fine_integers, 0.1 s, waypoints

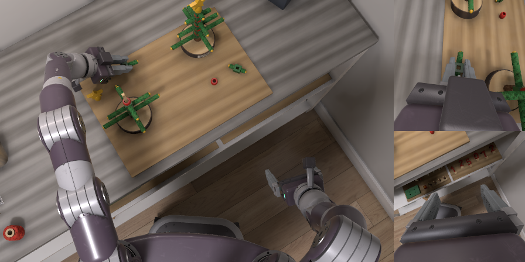R 332 -227 971, 56 21 -80, 35 -94 0, 94. L 631 247 882, 34 -64 -69, -88 -47 0, 21. Base. Camera 148 8 2163, 22 1 -97, 7 -100 1
33218,-22716,97060,-28392,-5132,-9375,9400,63115,24692,88229,21925,-13186,9423,2141,0,0,0

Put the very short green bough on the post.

33168,-22769,97068,-28382,-5129,-9390,9400,61720,24128,93271,21890,-13226,9386,0,29,8,-1
